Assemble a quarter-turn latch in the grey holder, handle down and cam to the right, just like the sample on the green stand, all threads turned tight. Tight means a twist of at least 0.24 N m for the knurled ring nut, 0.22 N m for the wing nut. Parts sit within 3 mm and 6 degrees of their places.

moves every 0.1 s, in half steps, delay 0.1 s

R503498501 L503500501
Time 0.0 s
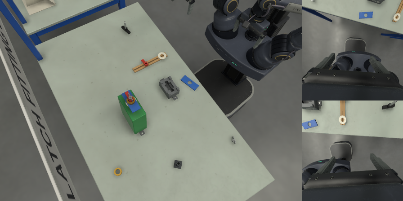C566 R542729483500600500436500577110e597669539 L608715421500600500436500577110e686668414

B502502496
B506505486
B512511472
B518516458
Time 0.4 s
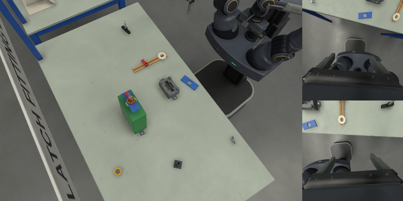C566 R541729485500600500438500579110e597669538 L607715421500600500438500579110e684668413

B524520446
B529523437
B533526428
B535528423
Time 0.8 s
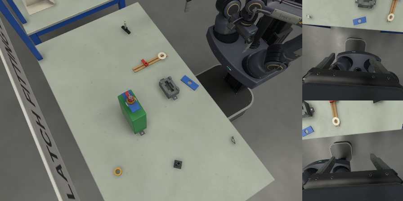C566 R540729489500600500452500587110e603669534 L594715416500600500452500587110e671668397

B535528421
B535528422
R500500500 L500498500 B532526429
B529523435
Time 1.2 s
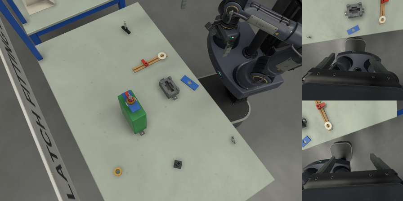C566 R539729496500600500472500596110e611669526 L576715412500600500472500596110e647668377

B524520444
B519516456
B513512470
B507506485
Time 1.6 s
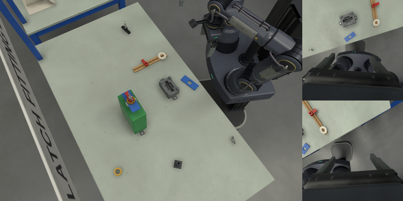C566 R539729501500600500487500599110e615669519 L563715412500600500487500599110e626668367

hold
hold
hold
hold
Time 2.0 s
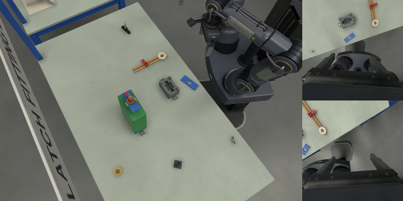C566 R540729501500600500488500599110e616669518 L562715413500600500488500599110e623668365

hold
hold
hold
R490504498500500500460 L500506487500498500460
R474512497500502500460 L496514470500496500460
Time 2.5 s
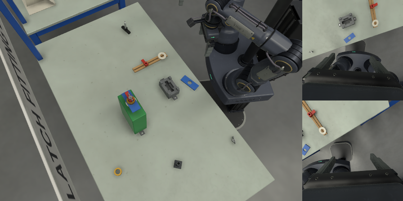C566 R539729501500600500488500599110e616669518 L562715413500600500488500599110e623668365

R445524494500504500460 L490526445500490500460
R420534493500506500500 L485536422500486500500
R402542491500506500500 L480546403500484500460
R394546491501506502500 L480550394500482500460
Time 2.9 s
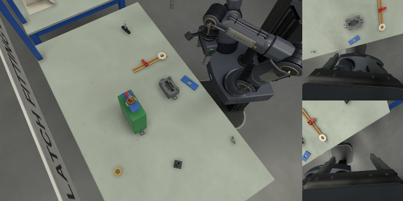C566 R526734500501600500491500600103e604670519 L559721400501600500480500598079e626669362

R392548490501506502460 L481554391500480500471
R390548491499506503460 L480554389498480501500
R389548493499506503464 L479552392498482501500
R388548492501508502500 L481552391499482503500
